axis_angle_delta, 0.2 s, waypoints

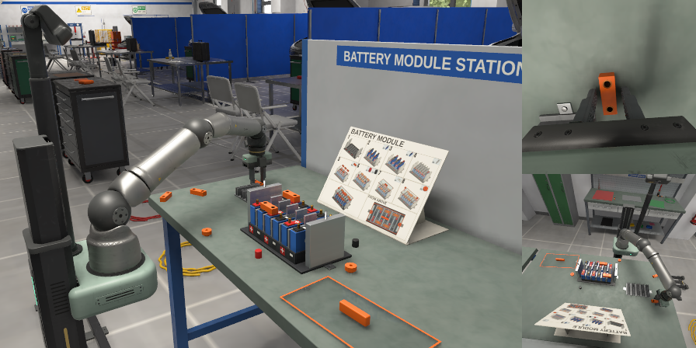R 690 271 17, 0 0 -100, 100 0 0, 38. Base. Camera -237 -1271 634, 50 81 -31, 85 -53 -2

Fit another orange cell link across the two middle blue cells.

position: 0.0 0.0 0.0; gripper: 0.0
base: 0.0 0.0 0.0
